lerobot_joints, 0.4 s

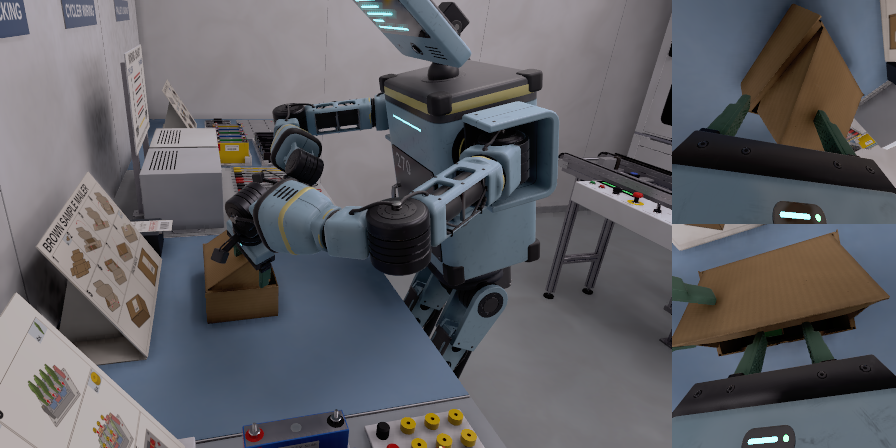R joints 95 18 -97 109 -129 85 -86, 460 -19 136, 46 0 -89, 2 -100 1, 50. L joints 90 37 -87 90 99 -64 76, 503 104 132, -3 -47 -88, 48 -78 40, 89. Torso joints 490. Base. Camera 571 1033 647, -25 -88 -40, -97 24 5
{"right_j1.pos": 95.4, "right_j2.pos": 17.9, "right_j3.pos": -97.1, "right_j4.pos": 109.3, "right_j5.pos": -128.7, "right_j6.pos": 85.3, "right_j7.pos": -86.0, "right_grip.pos": 46, "left_j1.pos": 90.2, "left_j2.pos": 37.1, "left_j3.pos": -86.5, "left_j4.pos": 90.0, "left_j5.pos": 99.2, "left_j6.pos": -64.3, "left_j7.pos": 75.7, "left_grip.pos": 81, "t1.pos": 490.5, "forward.pos": 0.0, "left.pos": 0.0, "turn_left.pos": 0.0}

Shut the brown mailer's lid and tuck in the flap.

{"right_j1.pos": 93.1, "right_j2.pos": 17.7, "right_j3.pos": -99.2, "right_j4.pos": 111.2, "right_j5.pos": -132.1, "right_j6.pos": 85.5, "right_j7.pos": -82.8, "right_grip.pos": 46, "left_j1.pos": 88.4, "left_j2.pos": 36.8, "left_j3.pos": -88.0, "left_j4.pos": 90.4, "left_j5.pos": 97.4, "left_j6.pos": -64.4, "left_j7.pos": 74.4, "left_grip.pos": 81, "t1.pos": 490.3, "forward.pos": 0.0, "left.pos": 0.0, "turn_left.pos": 0.0}
